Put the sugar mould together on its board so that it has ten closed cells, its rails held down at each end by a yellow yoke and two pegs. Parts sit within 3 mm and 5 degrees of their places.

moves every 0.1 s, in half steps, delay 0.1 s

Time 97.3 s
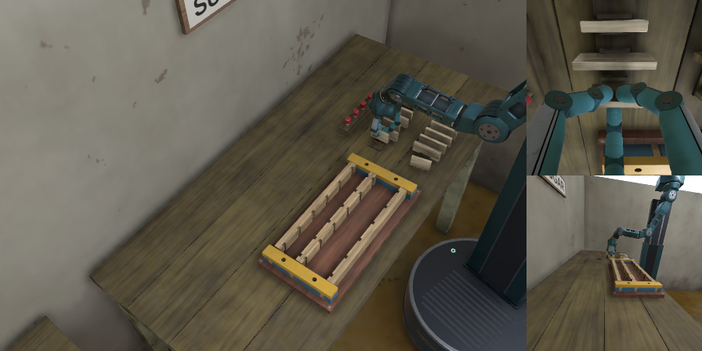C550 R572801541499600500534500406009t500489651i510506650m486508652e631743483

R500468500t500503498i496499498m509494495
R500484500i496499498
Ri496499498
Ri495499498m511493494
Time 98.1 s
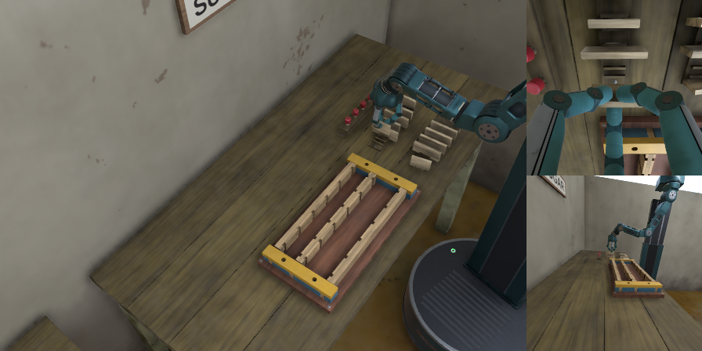C550 R573793540499600500534500406010t500489651i510506650m486508651e631742483

R475478460t499504498i495500498m510493494
R461482437498500500500t499504498i495500498m510493494
R451490419498500502500t499504498i495500498m511493494
R444496410t499504498i495500498m511493494
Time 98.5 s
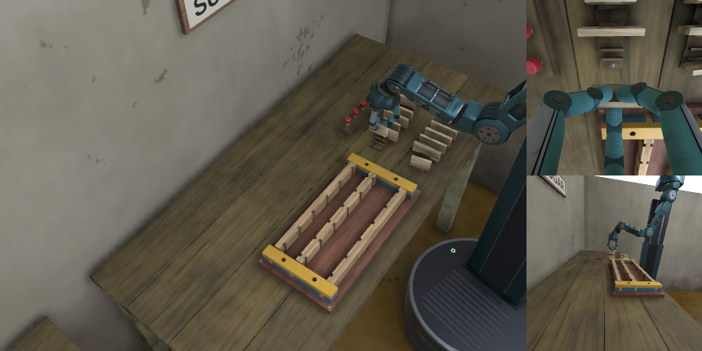C550 R568789533499600500534500406010t500489651i510506650m486508651e629742481

R445500408498500502500t499504498i495500498m511493494
R445500408496500501500t499504498i495500498m511493494
R444500410495500503500t499504498i495500498m511493494
R444500410t499504499i495500499m511493494
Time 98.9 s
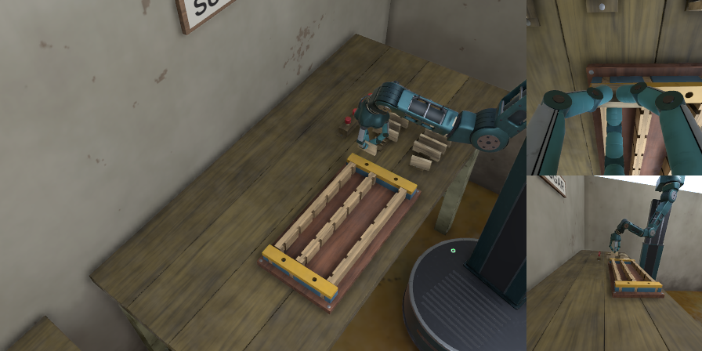C550 R556789513498600498534499406010t500489651i510506650m486508651e624742475

R448504412498500502500t499504499i495501499m511492494
R449506417496498501500t499504499i495501499m511492494
R460510433t499503498i495501498m511492494
R471512451498500502500t499503498i496502498m510493494
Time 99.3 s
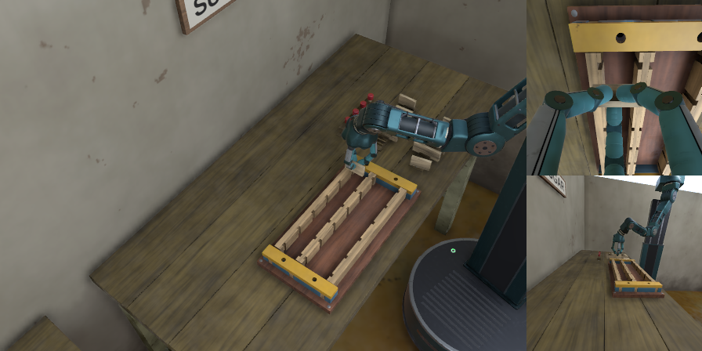C550 R545789494497600496534497406010t500489651i510506651m486508652e617739469

R481514470t499502499i497502499m509493495
R489512484t499502499i497502500m509493495
R497508493t499503498i495501499m512492493
R500502498500500502500t499504498i495501498m513491492
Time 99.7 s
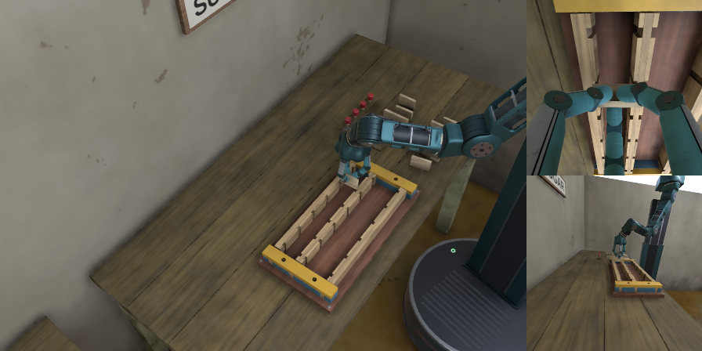C550 R540792486496600495534497406010t500488651i511506651m486508652e614737466

Rt499503498i495502498m511492493
Rt499503498i495502498m511492493
R500500500t499503499i495502499m511492494
R500502500500500498500t499503499i495502499m511492494
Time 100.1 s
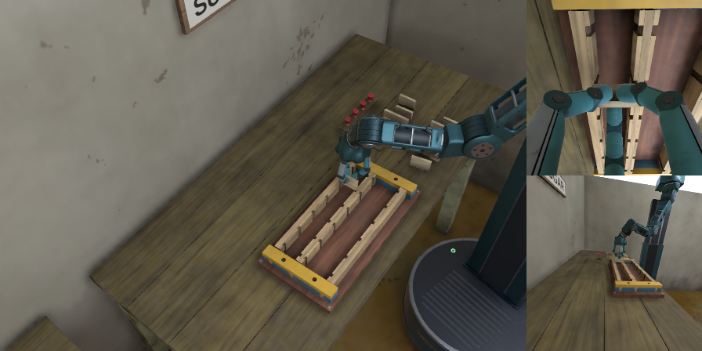C550 R540793486495600495534497406010t500488651i510506650m486508651e614738466

R500504500503500496500t499503499i495502499m511492494
R500508500t499503498i495502498m511492493
R500510500t499503498i495502498m512492493
R500510500t499503499i495502499m512492493
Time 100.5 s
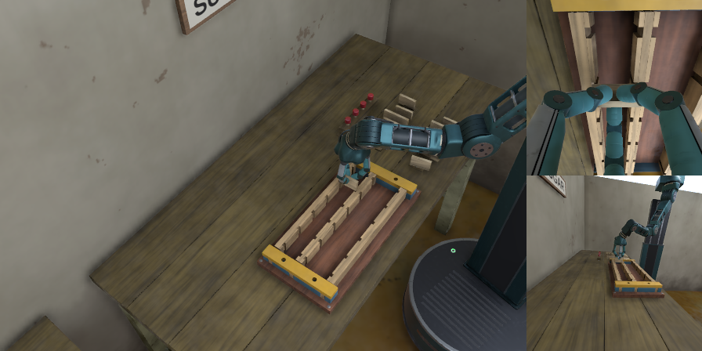C550 R540794486497600496534497406010t500489651i510506651m486508651e614737466

R500510500t499503499i495502499m511492493
R500508500t499503499i495502499m511492493
Rt499503498i495502498m511492493
Rt499503498i495502498m511492493
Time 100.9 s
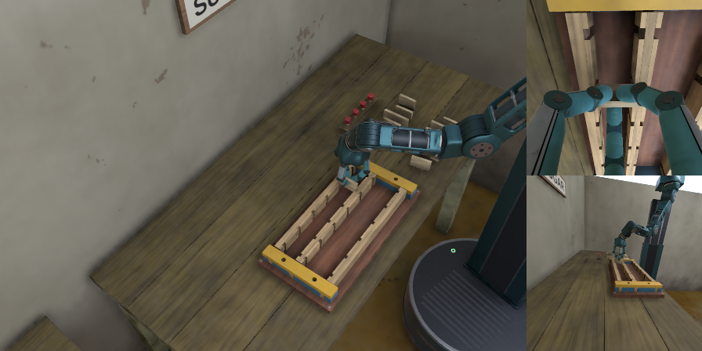C550 R540796486497600496534497406010t500488651i510506651m486508651e613737466

Rt499503498i495502498m511491493
R500502498t499503499i495503499m511491493
R500512500500500498500t499503499i495503499m511491493
R500522500t499503499i495503499m511491493
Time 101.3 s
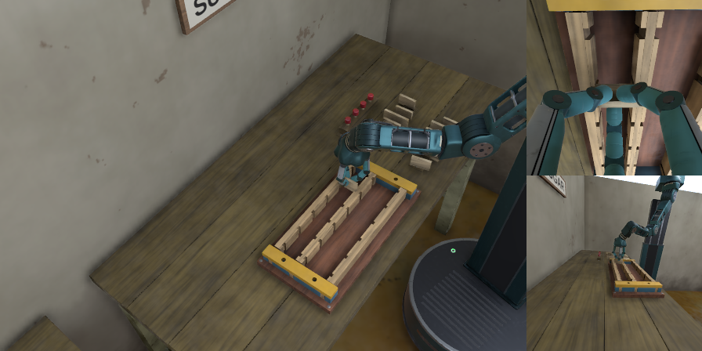C550 R540796486497600496534497406010t500488650i510506650m487508651e614737466

R500524500t499503499i495502499m511491493
R500522500502500500500t499503499i495502499m511491493
R500518500t499503498i495502499m511491493
R500512500t499503498i495503498m511491493
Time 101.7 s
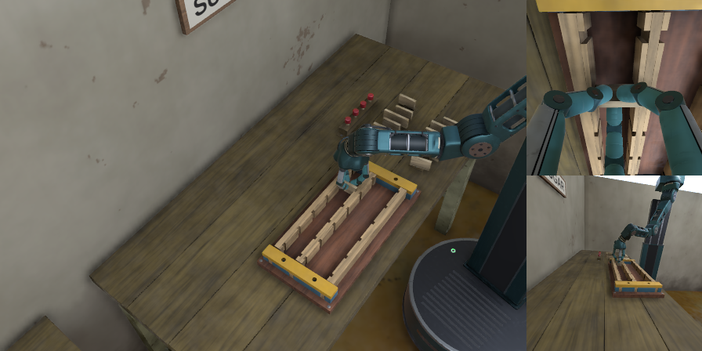C550 R540801486498600497534498406010t500488651i511506651m486508651e613737466

R500506500t499503498i495503498m511491493
Rt499503499i495503499m511491493
Rt499503499i495503499m511491493
Rt499503499i495503499m511491493
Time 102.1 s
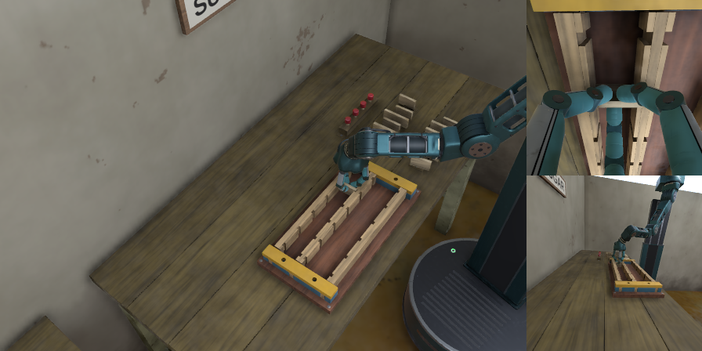C550 R540802486498600497534498406010t500488651i511506650m487508651e612737466

Rt499503499i496502499m508493495
Rt500501500i499501500m503498499
R500498500t500499500i501500500m499500500
Rt500498500i501501500
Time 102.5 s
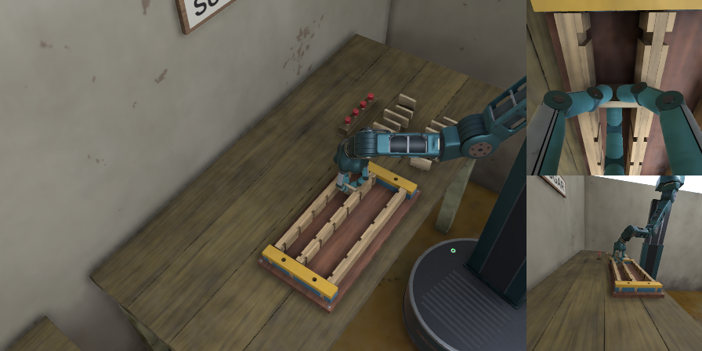C550 R540802486498600497534498406011t500488651i511506651m486508652e613737466

Rt500498500i502501500m499501500
Rt500497500i503502500m499501499
Rt500494500i505503500m496502499
Rt500493501i506503501m496502500
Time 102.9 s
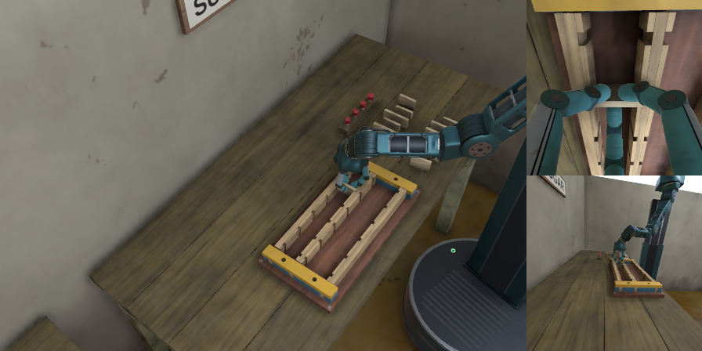C550 R540802486498600497534498406016t500485651i513508650m484509652e613737466

Rt500494501
Rt500495501i504502502m499501501
Ri504502502
R500498500t500495502i505503503
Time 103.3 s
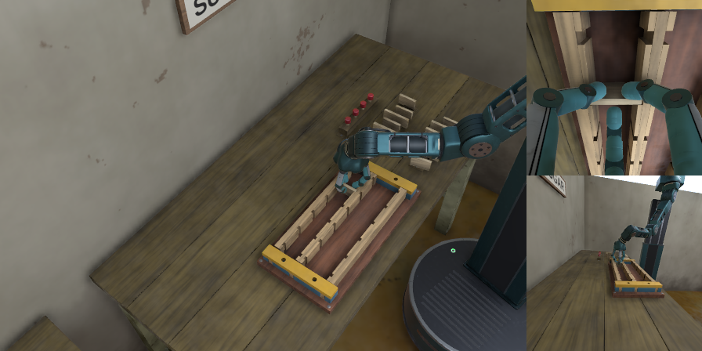C550 R540802486498600497534498406024t500481651i516509651m480511652e612737466

R502492502t500495502i505503502
R504482503t500494502i505503502
R511474508i505503501
R539470522i502501500
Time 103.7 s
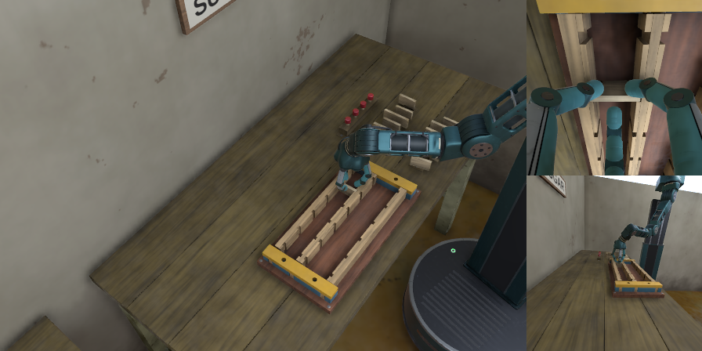C550 R540799486498600497534498406031t500476653i521512653m480511652e613737466

R568472536500500498500t500501500i499499500
R587482547t500503499i498499499
R596494551
R599500554502500498500
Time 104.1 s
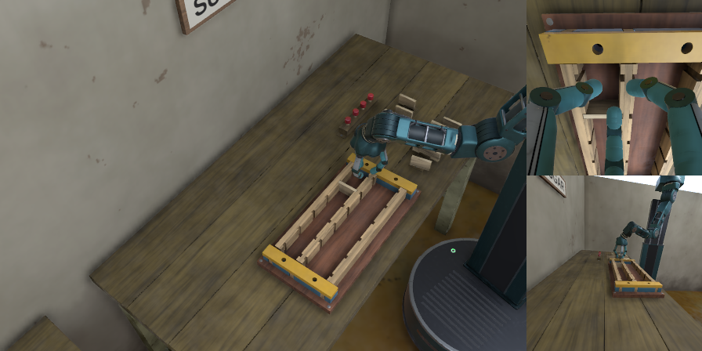C550 R555795495498600497534498406030t500476653i521512653m480511652e624743468

R598500554
R598502554
R598502554502498498500
R598500554
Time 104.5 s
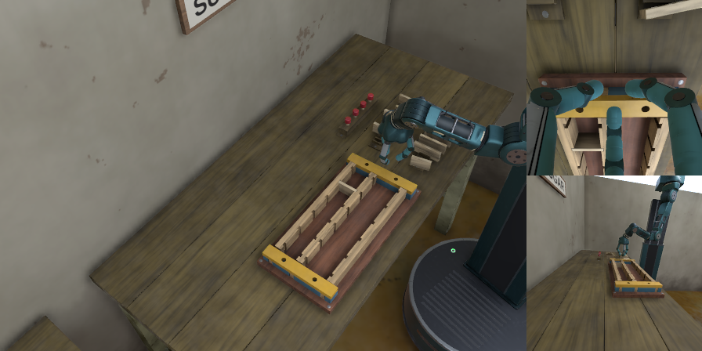C550 R576795507498600498534499406030t500477652i520512652m480511652e642748468

R596500553
R596506551
R590512550502500498500
R575520541
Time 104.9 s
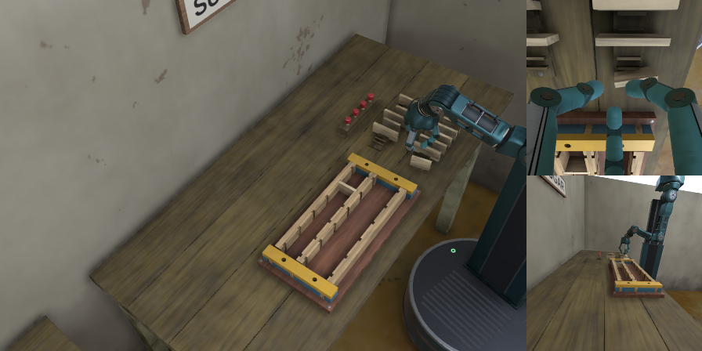C550 R597795518499600499535500406030t500477652i520512652m480511652e655750464

R555524531
R533526517
R517522509
R506512503500500498500
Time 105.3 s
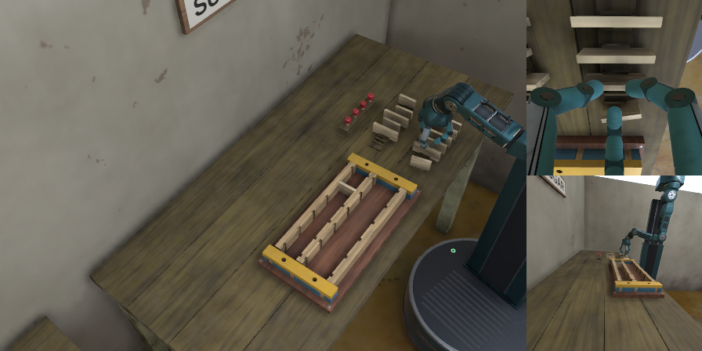C550 R607800524499600500535500406030t500477652i520512652m480511652e659750461

hold
hold
hold
R500506500
R500512500
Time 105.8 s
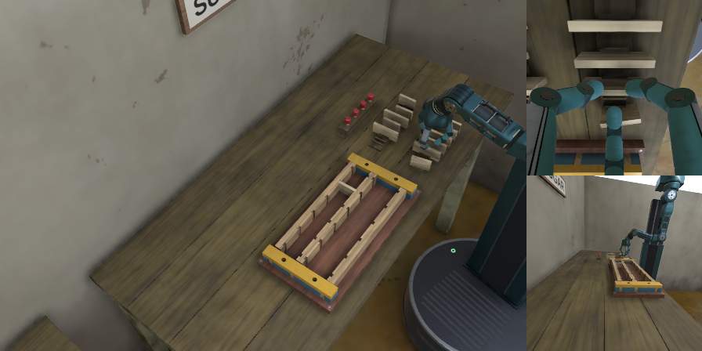C550 R607801524500600500535500406030t500477652i520512652m480511652e660750461

R500520498
R500524498
R500522500
R500514500
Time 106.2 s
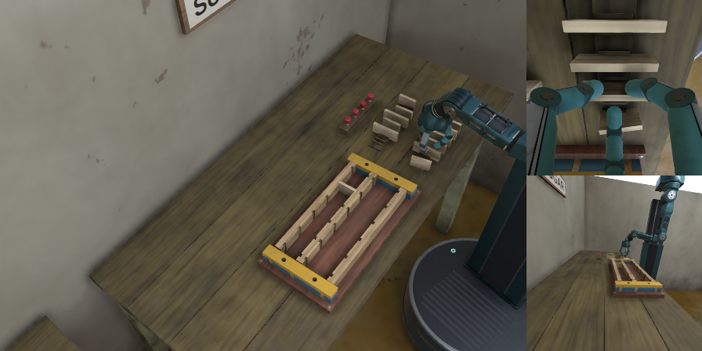C550 R607805524500600500535500406030t500477652i520512652m480511652e660750460

hold
R500502500
hold
hold
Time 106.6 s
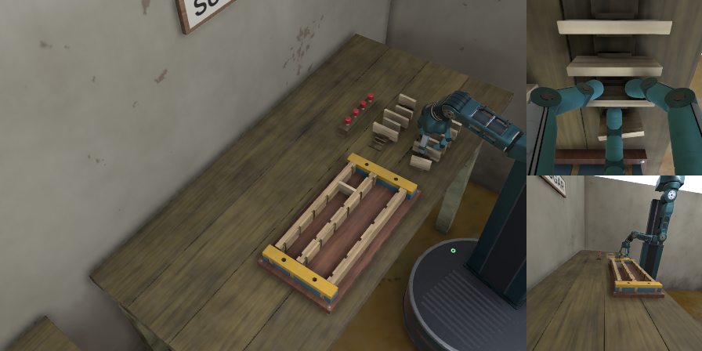C550 R607807524500600500535500406030t500477652i520512652m480511652e660750460

Rt500502500i498499500m502499500
Rt500504500i496498500m504498500
Rt500504500
Rt500504500i496498500m504498500
Rt500504500i496498500m504498500
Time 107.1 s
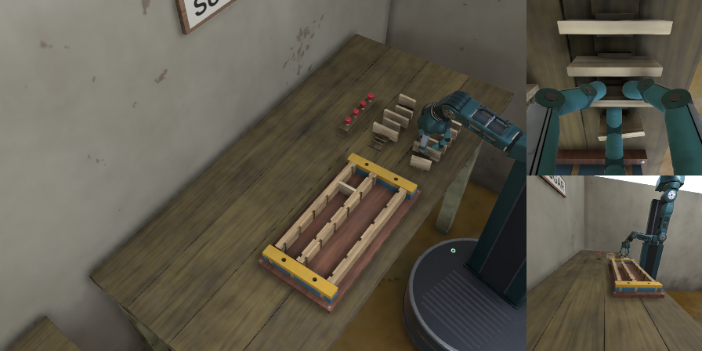C550 R607807524500600500535500406022t500481652i517510652m484509652e660750460

Rt500504500i496498500
Rt500503499i496498498m504498498
Rt500505497i492496496m508495496
R500498500t500507496i490494494m511494494
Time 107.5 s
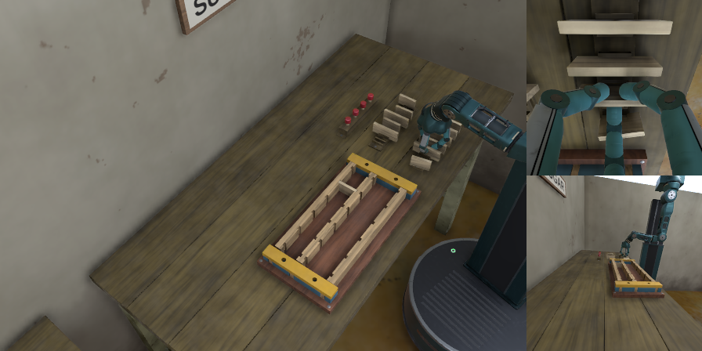C550 R607807524500600500535500406015t500485652i513508652m486508652e660750460

R500492500
R500482500i493496496
R500468500
R500456500
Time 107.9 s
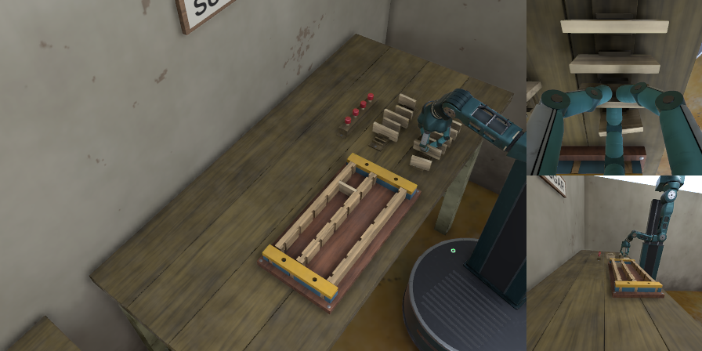C550 R607804524500600500535500406010t500488650i510506650m486508652e660750460

R500452500
R500456498
R500468500
R498480500
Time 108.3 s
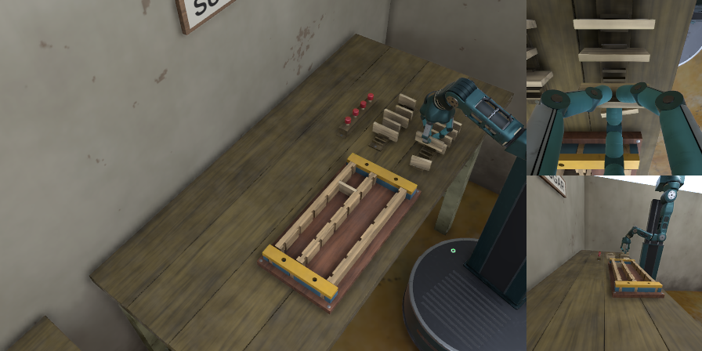C550 R607795524500600500535500406010t500488650i510506650m486508652e659750461

R500490500
hold
hold
hold
R495490495
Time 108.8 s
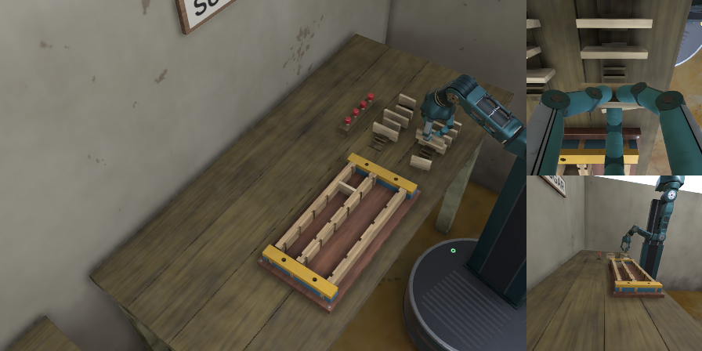C550 R607793524500600500535500406010t500488650i510506650m486508652e659750461

R486482487
R467478469
R449482449498500502500
R435490436
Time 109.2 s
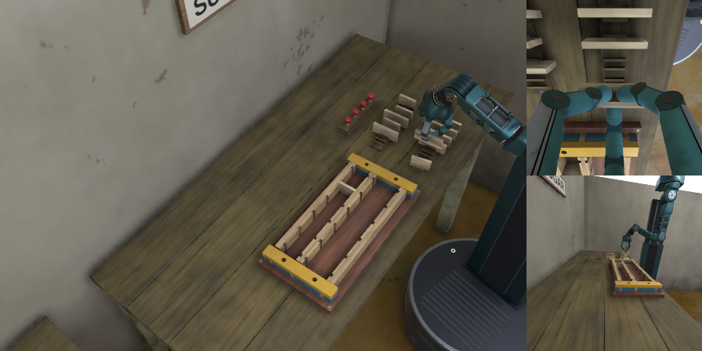C550 R604790521500600500535500406010t500488650i510506650m486508652e658750462

R428496429497500504500
R427500425
R427500425495500503500
R427500427
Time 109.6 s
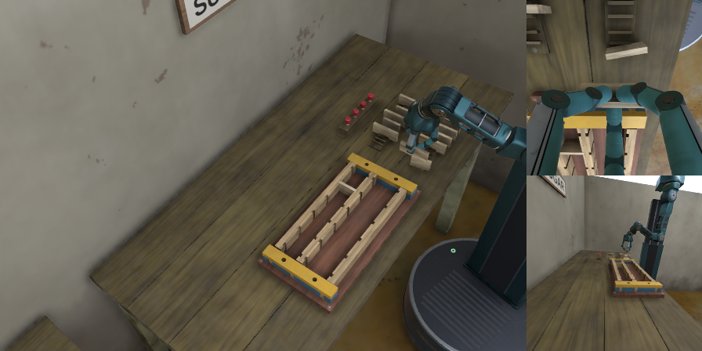C550 R590789506498600499535500406010t500488650i510506650m486508652e654750464

R427500427495500503500
R427500427
R427500427497500504500
R428502429497500504500
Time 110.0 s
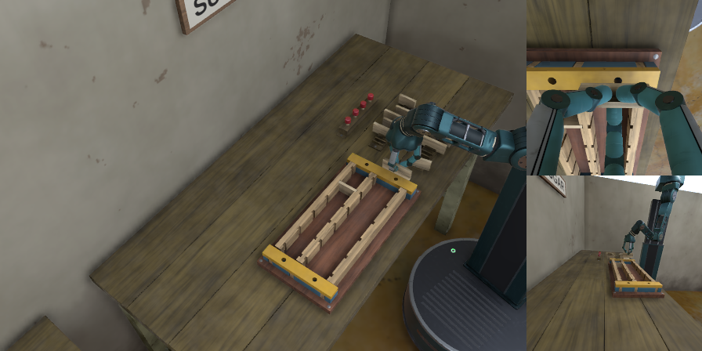C550 R574789490497600496535498406010t500488650i510506650m486508652e645749464

R435506434
R449510447498500502500
R463514460
R476514477498500502500
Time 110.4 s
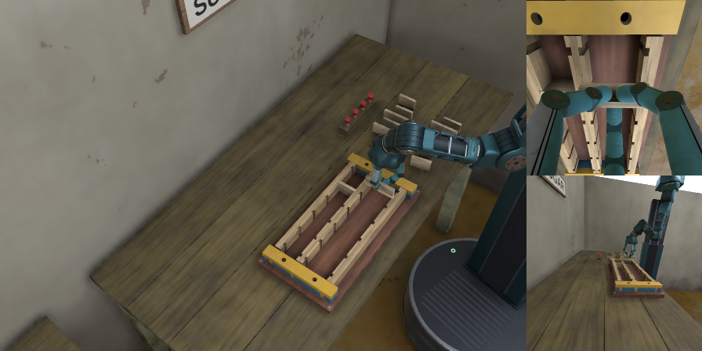C550 R560790476495600495535497406010t500488650i510506650m486508652e634746462

R488512489
R495508495
hold
R500500500
